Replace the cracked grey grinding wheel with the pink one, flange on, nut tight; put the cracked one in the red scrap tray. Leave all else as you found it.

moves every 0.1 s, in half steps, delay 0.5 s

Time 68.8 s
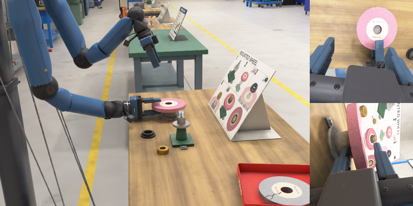C519 R498640635599500516501400499045e392597577 L496599654537593493494494400094e412592671

hold
R500500500500500500460
R500500500500500500460
R500500500500500500460
R500500500500500500460
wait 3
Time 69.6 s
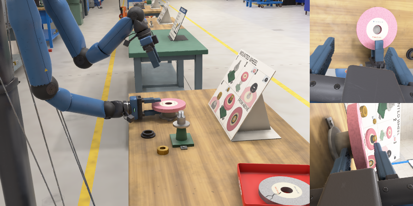C519 R498640635599500516501400499045e392597577 L496599654537593493494494400094e412592671

hold
hold
hold
R500484498500502500500
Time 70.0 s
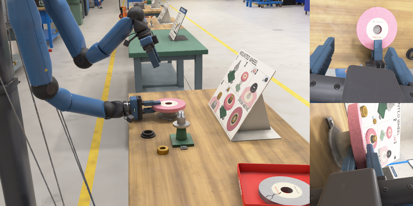C519 R498640635599500516500400500020e392597577 L496599654537593493494494400094e412592671

R501466494
R505450478500506496500
R507444457500514496500
R510444435500522496500
R514444419500526496500
R515448411498528496500
R515452405498528496500
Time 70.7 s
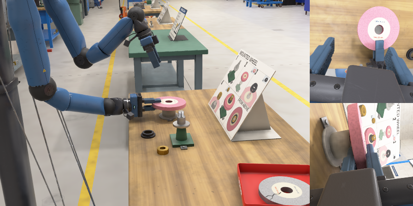C519 R499635633599502514502400500020e389598574 L497599654537593492494494400094e412592671

R516460403500528496500
R516468401500530496500
R516478399498530496500
R516484399498528498500
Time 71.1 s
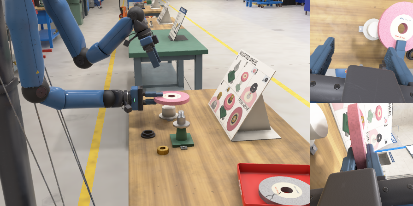C519 R502624616600502495502400500020e384598570 L496599654537593493494494400094e412592671

R513490407500526498500
R512494419498524496500
R509496441498518496500
R504496462498510498500
